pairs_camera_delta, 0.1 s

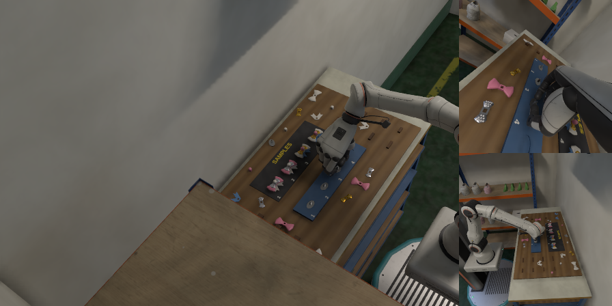R 389 59 1763, 6 65 75, -70 57 -44, 6, tips 24 47 154, 25 86 157, 9 63 99, -14 58 89, -31 56 80. Base. Camera 2332, -12 -60 -79

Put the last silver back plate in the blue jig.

position x=+0 y=-2 z=-3 grip=+6 thumb thumb_x=+0 thumb_y=-7 thumb_z=+1 index index_x=-1 index_y=+7 index_z=+0 middle middle_x=+0 middle_y=-1 middle_z=+5 ring ring_x=+0 ring_y=+0 ring_z=+3 little little_x=+1 little_y=+0 little_z=+1
